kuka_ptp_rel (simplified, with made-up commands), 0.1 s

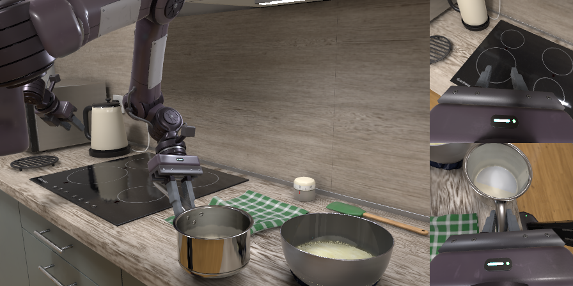R joints 110 -8 -144 91 -73 34 82, 407 -168 109, -24 -58 -78, -97 11 22, 23. L joints -11 23 38 127 -62 -62 72, 471 457 206, 69 32 -64, 42 -91 0, 44. Torso joints 869. Camera -127 -831 446, 67 71 -22, 72 -69 -3

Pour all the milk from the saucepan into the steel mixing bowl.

R: PTP_REL {A1 2.03, A2 0.27, A3 0.82, A4 1.07, A5 -1.31, A6 1.05, A7 -0.99}
R: GRIP(0.0)
L: PTP_REL {A1 0.04, A2 0.02, A3 -0.07, A4 -0.02, A5 0.05, A6 -0.04, A7 -0.01}
